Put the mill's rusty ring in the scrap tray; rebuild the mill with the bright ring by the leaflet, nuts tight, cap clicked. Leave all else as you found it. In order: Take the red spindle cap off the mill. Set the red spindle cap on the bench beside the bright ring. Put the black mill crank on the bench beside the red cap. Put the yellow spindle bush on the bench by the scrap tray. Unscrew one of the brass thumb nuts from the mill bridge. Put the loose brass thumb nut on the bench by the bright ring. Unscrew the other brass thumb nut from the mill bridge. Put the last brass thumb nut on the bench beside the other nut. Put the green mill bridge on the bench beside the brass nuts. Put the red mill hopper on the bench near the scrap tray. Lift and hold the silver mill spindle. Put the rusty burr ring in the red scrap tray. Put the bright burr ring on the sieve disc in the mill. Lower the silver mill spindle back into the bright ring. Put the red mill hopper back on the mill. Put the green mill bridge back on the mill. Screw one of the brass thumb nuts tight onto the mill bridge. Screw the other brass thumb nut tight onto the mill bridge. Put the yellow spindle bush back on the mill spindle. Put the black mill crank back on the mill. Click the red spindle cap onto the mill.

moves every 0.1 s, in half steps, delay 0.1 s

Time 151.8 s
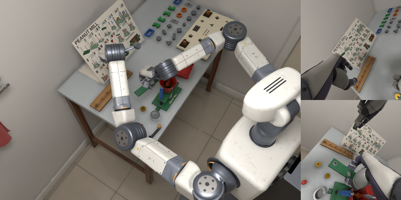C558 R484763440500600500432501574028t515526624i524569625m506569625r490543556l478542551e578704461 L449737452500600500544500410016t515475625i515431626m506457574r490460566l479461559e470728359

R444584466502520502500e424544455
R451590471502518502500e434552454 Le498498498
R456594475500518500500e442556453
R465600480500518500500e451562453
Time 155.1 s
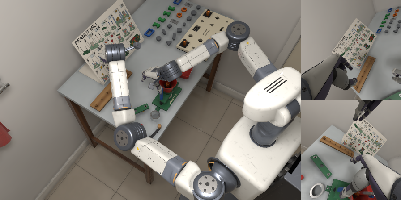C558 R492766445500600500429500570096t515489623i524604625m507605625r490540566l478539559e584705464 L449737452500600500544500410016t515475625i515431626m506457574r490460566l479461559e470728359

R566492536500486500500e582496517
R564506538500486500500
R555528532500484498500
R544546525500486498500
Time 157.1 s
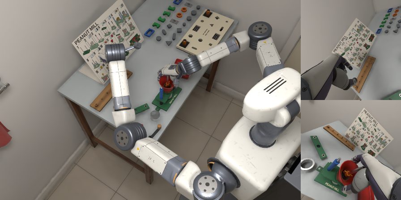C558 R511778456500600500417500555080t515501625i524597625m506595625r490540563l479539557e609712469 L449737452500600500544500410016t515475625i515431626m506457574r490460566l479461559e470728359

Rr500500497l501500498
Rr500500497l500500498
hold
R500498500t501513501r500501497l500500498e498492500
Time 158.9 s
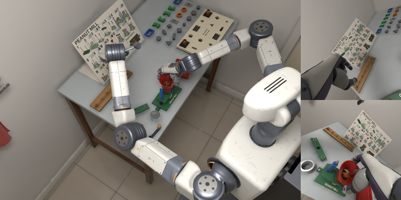C558 R511774456500600500417500555079t515500625i524595625m507593626r490543556l478542551e609710469 L449737452500600500544500410016t515475625i515431626m506457574r490460566l479461559e470728359

R500454500
R500442500
R500434500e505464497
R498432498e505462497
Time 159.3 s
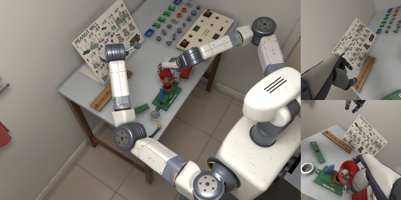C558 R511763456500600500417500555079t515500625i524595625m507593626r490543556l478542551e610706469 L449737453500600500544500410016t515475625i515431626m506457574r490460566l479461559e470728359

R500432500e507468497
R499434506500502500500e503474496
R498444518500504500500e503476496
R493466542500508500500e500488498
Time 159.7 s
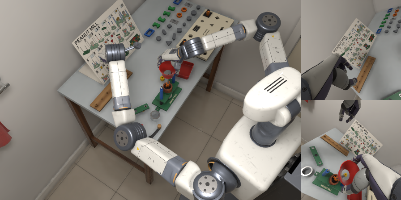C558 R511749457500600500417500556079t515500625i524595625m507593626r490543556l478542551e611699469 L449737452500600500544500410016t515475625i515431626m506457574r490460566l479461559e470727359

R492492568500512500500e498500500
R490520588498516500500e498512502
R490540598500520500500e493520503
R490554598500520500500e487526503
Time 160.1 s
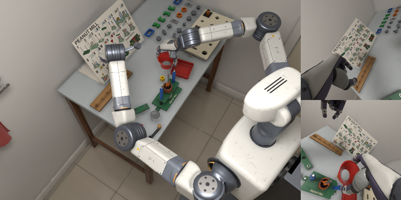C558 R509749471500600499423500564079t515500625i524595625m507593626r490543556l478542551e611698468 L449737452500600500544500410016t515475625i515431626m506457574r490460566l479461559e470728359

R491562594500520500500e485528503 L502498500
R489566592502520500500e479528502 L512490501
R490570588502520500500 L528484502
R491576582502518500500 L556486504
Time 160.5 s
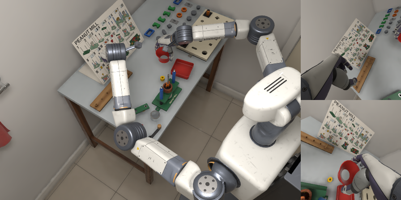C558 R507762491500600500433501574079t515500625i524595625m507593626r490543556l478542551e608704469 L450736453500600500544500410016t515475625i515431626m506457574r490460566l479461559e470727359

R492582578502520500500 L583498505
R491588572502520500500 L598510508
R493592564502520502500e458546493 L603518507
R493598554502520502500e455546491 L603524507500498500500e520524512
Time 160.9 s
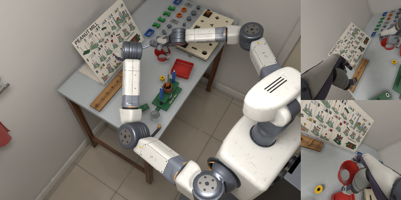C558 R505779506500600500444501583079t515500625i524595625m507593626r490543556l478542551e600712469 L467736454500600500544500410016t515475625i515431626m506457574r490460566l479461559e473730361

R493598542502518500500e454548486 L601530507e514514509
R495584525500514500500t500513501 L599532504e516512512
R498566512500510500500 L601536505e516506513
R500544502 L599540506e521510517
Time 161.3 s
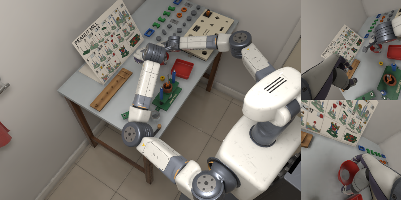C558 R504798514500600499453501588079t515500625i524595625m507593626r490543556l478542551e591722466 L488742455500600500545501410016t515475625i515431626m506457574r490460566l479461559e477734363

R500528500502502500500 L595542506e521506517
R500512500 L585546505e514498513
L569548504e506490509
L542540503e503496505
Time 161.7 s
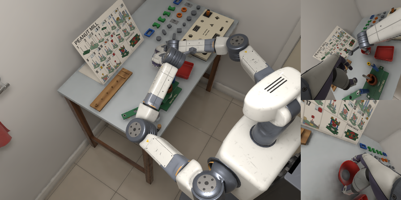C558 R504802514500600500455500589079t515500625i524595625m507593626r490543556l478542551e589726465 L507752456499600500545500410016t515475625i515431626m506457574r490460566l479461559e480735366

L520526500
L506514501500498498500
hold
hold
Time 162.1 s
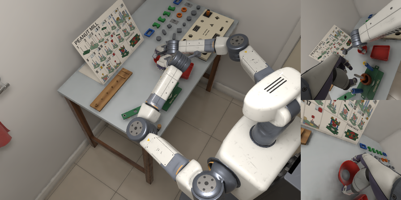C558 R504802514500600500455500589079t515500625i524595625m507593626r490543556l478542551e589726465 L511757457500600500545500411016t515475625i515431626m506457574r490460566l479461559e481736367

hold
Rt501507501i500496501m500498500 L500516500500504500500
R500500500t500499500i500500501m500499500 L498534498500508500500
Rt500498500i500502500m500502500 L498542498
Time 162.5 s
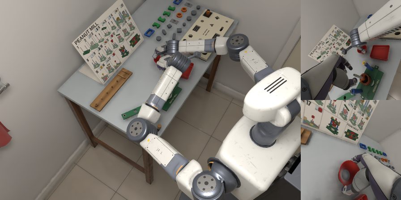C558 R504802514500600500455500589080t515500625i524596625m507593626r490543556l478542551e589726465 L511759456500600500544500410016t515475625i515431626m506457574r490460566l479461559e481736367

R500496500t500496500i500503500m500505500 L498534500t500494500i500505500
R500486500t500491499i499506500m500512500r500499502l500499501 L500522502
R500474500t501491499i499508499r500496504l500499503 Lt500495500i500506500
R500470500i500505499r500499505 Lt499495500i500506500
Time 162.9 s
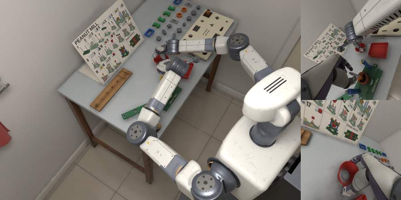C558 R504801514500600500455500589096t514492624i524603625m507602626r490542557l478541552e589725465 L511765457500600500542500409009t515470625i515435626m506457574r490460566l479461559e481740365

R500476500i500501500r500499503l501499505 Lt500495500i501506500
R500486500r500501504 Lt500495500i501506500
Rl500500503 Lt500495500i501506500
Rr500500503l500500502 Lt500495500i501506500
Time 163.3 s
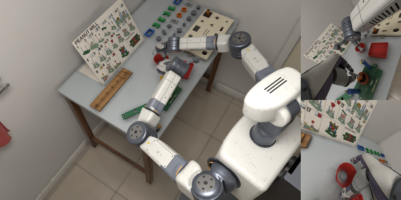C558 R504796514500600500455500589096t516488623i524605624m507605626r490541562l478540557e591723466 L511765456500600500542500409000t515465625i516442626m506457574r490460566l479461559e481740365

R500500500r500500502 Lt500496498i500504498
Lt501491496i501509496m500500498r500500498l500499499
Rr500499501l501500501 L500494500t501487495i502513495m500500497r500500497l501500497
Rr500499501 L500482500t501487495i502513495m500500497l501499497
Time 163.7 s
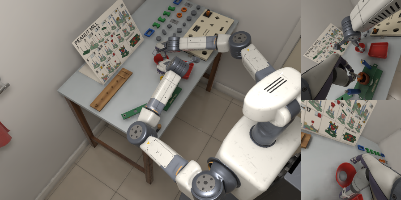C558 R504796514500600500455500589096t516488623i524605624m507605626r490541565l478540559e591723466 L511765456500600500542500409000t515464624i516444626m506456573r490460565l478461559e481740365

Rl500499501 L500470500t501487496m500500497r500500497
L500464498m500500497r500500497l501500498
L498454500m500500497l500500498
L496444499m500500497r500500497l500500498
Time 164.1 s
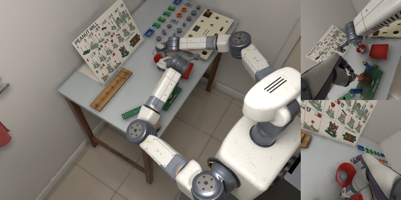C558 R504796514500600500455500589096t516488623i524605624m507605626r490540566l478539560e591723466 L511759456500600500542500409000t515463624i516445625m507456569r491460561l479461555e481738366

Rl501500500 L483434494e489462504
L460434487m500500497r499500497l500499498e475460491
R500490498500498500500t499517502i500486501m500489500 L435440480
R499472494500492500500 L416452474m500500497r500499498l500499498
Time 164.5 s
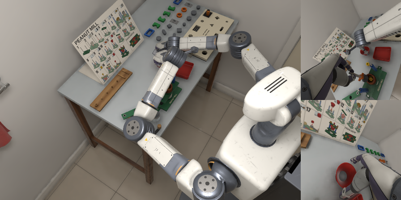C558 R505796514500600500455500589096t515489623i524604625m507605626r490540566l479539560e591723466 L505746455500600500542500409000t515463624i516445625m507456566r490460558l479460553e478731366

R501446484500484500500i500489500m500489500 L406466470
R503424466500476500500t500499500i500501500m500499500e540456513 L403476467500498500500
R507410448500470500500t500504500i500498500m500497500r500500499l500500499e550448513 L403484467t502487495m500499499r499499499l500499499
R510408433500466500500t500502500i500497500m500495500r500500501l500501500 L402492469
